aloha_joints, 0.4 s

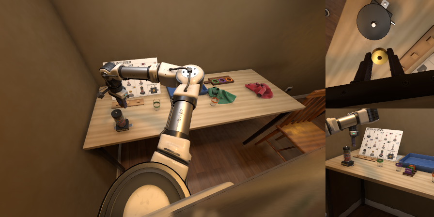R joints 42 104 -95 100 -77 82 -74, 750 73 175, 1 1 -100, 76 65 1, 31. Torso joints 671. Camera 244 -24 660, 63 -20 -75, -30 -95 0
[0.737, 1.812, -1.655, 1.752, -1.352, 1.436, -1.290, 0.28, 0.671]

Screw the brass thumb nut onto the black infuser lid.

[0.704, 1.842, -1.613, 1.798, -1.320, 1.460, -1.277, 0.24, 0.671]
